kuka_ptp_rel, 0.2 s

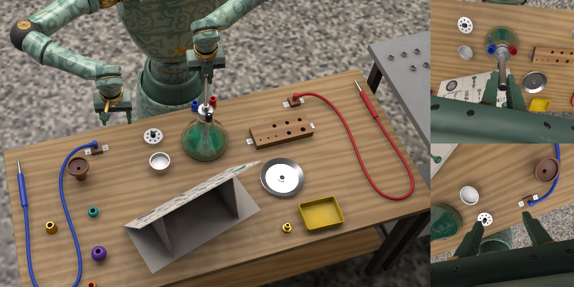R joints 112 61 -103 111 127 -104 95, 464 -301 254, 1 0 -100, -22 -98 0, 68. L joints 134 5 -113 85 154 -93 87, 470 -10 360, 1 2 -100, 17 99 2, 15. Torso joints 288. Base. Camera 1534 -367 1719, -51 19 -84, 31 95 3

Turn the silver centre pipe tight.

R: PTP_REL {A1 -0.03, A2 0.05, A3 0.01, A4 -0.03, A5 -0.02, A6 0.02, A7 -0.08}
L: PTP_REL {A1 0.04, A2 -0.04, A3 0.02, A4 -0.09, A5 0.10, A6 -0.16, A7 -0.05}
L: GRIP(10.4)
